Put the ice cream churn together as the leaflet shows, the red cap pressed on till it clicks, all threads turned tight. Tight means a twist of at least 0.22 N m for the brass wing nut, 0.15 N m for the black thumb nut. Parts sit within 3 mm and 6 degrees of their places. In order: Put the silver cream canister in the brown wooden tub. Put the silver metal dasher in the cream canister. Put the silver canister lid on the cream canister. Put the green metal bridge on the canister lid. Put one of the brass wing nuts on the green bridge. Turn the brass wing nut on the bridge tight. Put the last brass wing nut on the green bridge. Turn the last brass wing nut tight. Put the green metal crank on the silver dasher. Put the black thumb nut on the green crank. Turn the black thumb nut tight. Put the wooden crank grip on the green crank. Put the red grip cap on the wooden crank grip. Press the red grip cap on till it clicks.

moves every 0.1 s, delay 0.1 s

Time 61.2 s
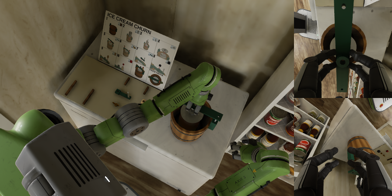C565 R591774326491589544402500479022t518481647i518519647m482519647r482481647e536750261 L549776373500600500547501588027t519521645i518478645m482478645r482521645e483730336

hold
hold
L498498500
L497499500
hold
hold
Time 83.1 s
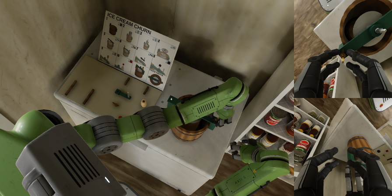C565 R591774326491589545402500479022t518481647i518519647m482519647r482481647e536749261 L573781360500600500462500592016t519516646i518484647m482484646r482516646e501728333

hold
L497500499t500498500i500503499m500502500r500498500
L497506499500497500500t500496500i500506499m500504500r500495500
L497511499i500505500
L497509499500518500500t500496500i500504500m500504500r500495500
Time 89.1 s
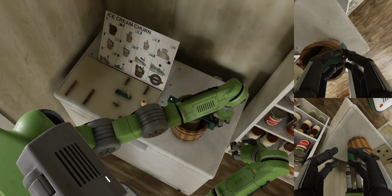C565 R591774326491589544402500479022t518481647i518519647m482519647r482481647e536749261 L573782360500600500543500410002t519506645i518488646m482494645r482512645e500722333

L497492500500440500500t500509501i500495500m500492501r500505501
L497496501500439500500i500497501m500492502r500503501
L498498500500439500500t499504501i500499501
L498498500500439500500m500497501
L497499499500439500500m500498500
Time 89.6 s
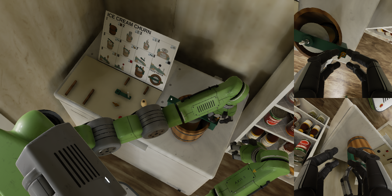C565 R591774326491589544402500479022t518481647i518519647m482519647r482481647e536749261 L573779360500600500600500497015t519515646i518484647m482486647r482516647e500725333

L497499499500439500500t500501500
L497499499500439500500
L497499500501439500500
L498500500500439500500
L498500499500439500500
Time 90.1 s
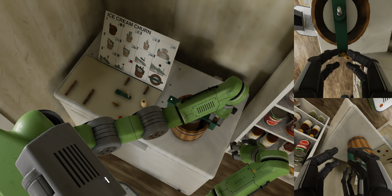C565 R591774326491589545402500479022t518481647i518519647m482519647r482481647e536749261 L573779360500600500546500589016t518516646i518484647m482484646r482516647e501728333

L497503500500440500500
L497504500500444500500
L497503500500464500500
L498500499500486500500
hold
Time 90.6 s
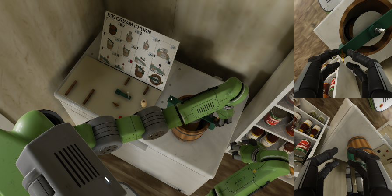C565 R591774326491589545402500479022t518481647i518519647m482519647r482481647e536749261 L573781360500600500461500592016t518516646i518484647m482484646r482516647e501729333

hold
hold
L497499500
L496499500
L495499500
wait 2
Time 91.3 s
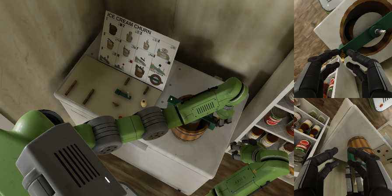C565 R591774326491589545402500479022t518481647i518519647m482519647r482481647e536749261 L572781360500600500460500592016t518516646i518484647m482484646r482516647e501730333

hold
L499506499500494500500t500496500i500505500m500504500r500495500
L500512499500492500500
L499510500500514500500t500496500i500506500m500505500r500495500
L498503500500540499500t500496500i500506500m500505500r500495500
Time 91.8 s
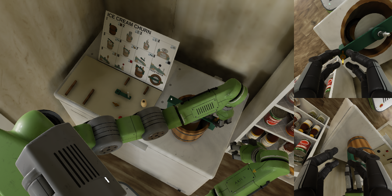C565 R591774326491589545402500479022t518481647i518519647m482519647r482481647e536749261 L573783360499600500455500589010t518513646i518487647m482487646r482513647e501730333

L497499500500553499500t500496500i500506500m500505500r500495500
L497499499500555500500t500496500i500501499m500505500r500499499
L497499500500556500500t500496500m500505500
L497499500500556500500t500496500m500504500r500501499
L498499500500556500500t500495497i500513495m500509495r500487495
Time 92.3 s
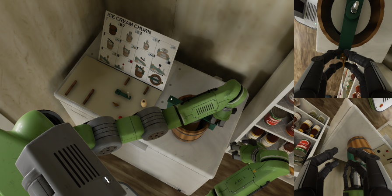C565 R591774326491589545402500479022t518481647i518519647m482519647r482481647e536749261 L573784360500600500541500591003t518508646i518489647m482493647r482512647e501729333

L498499499500556500500t500484490i500532483m500525484r500469484
L497499499500556499500t500474482i500545469m500538470r500456470
L497498500500556499500t500471479i500544466m500541466r500456467
L498498500500556500500i500543468
L498498499500556500500i500542468m500540467r500458468
